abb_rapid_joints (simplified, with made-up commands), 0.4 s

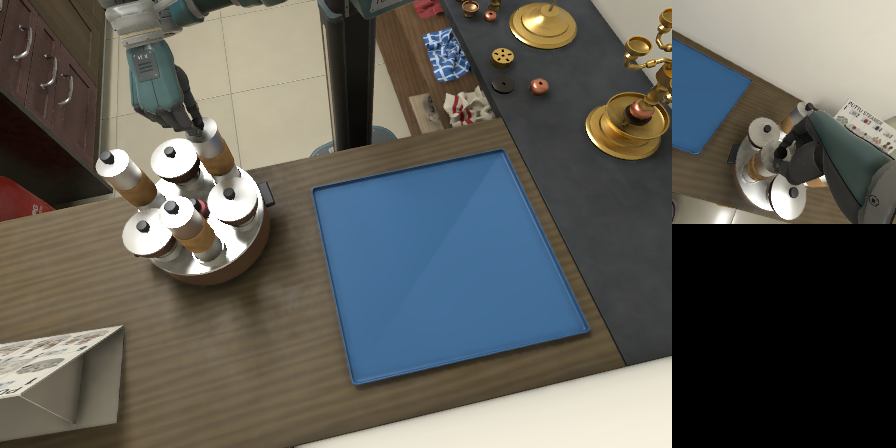R joints 122 125 -78 127 -89 95 -158, 254 -467 280, 5 13 -99, 94 -35 0, 5, tips 15 32 124, 16 60 125, 6 45 63, -10 43 56, -22 42 51. Torso joints 650. Base. Camera 766 -427 811, -40 15 -90, 44 89 -5
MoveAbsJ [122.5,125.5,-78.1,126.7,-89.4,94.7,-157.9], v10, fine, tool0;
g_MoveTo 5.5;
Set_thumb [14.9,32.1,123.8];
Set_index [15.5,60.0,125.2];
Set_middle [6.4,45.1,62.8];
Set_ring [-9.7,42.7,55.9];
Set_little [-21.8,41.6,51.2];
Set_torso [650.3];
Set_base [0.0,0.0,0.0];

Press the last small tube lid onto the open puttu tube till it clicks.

MoveAbsJ [122.2,125.3,-77.9,126.6,-89.3,94.7,-157.8], v10, fine, tool0;
g_MoveTo 0.0;
Set_thumb [17.8,59.4,112.9];
Set_index [21.2,33.1,112.8];
Set_middle [6.3,45.2,62.8];
Set_ring [-9.9,42.2,56.3];
Set_little [-21.3,41.1,51.7];
